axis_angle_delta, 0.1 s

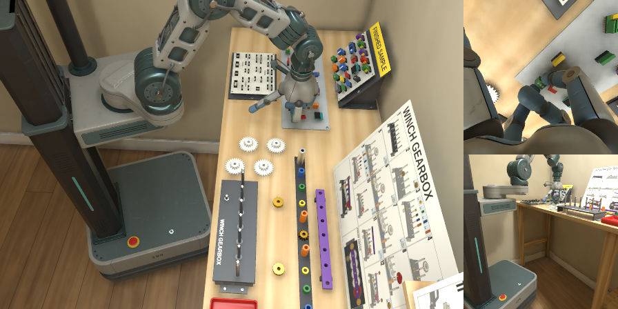R 524 -189 828, 0 0 -100, 94 -33 0, 85, tips 0 -127 136, 15 0 157, 0 -23 110, -15 0 157. Base. Camera 116 -910 1725, 17 57 -81, 96 -29 -1

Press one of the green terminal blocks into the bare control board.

position: 0.0 0.0 0.0; gripper: 8.5; thumb: 0.0 0.0 0.0; index: -1.6 0.0 -0.9; middle: 0.0 0.0 0.1; ring: 1.6 0.0 -0.9
base: 0.0 0.0 0.0
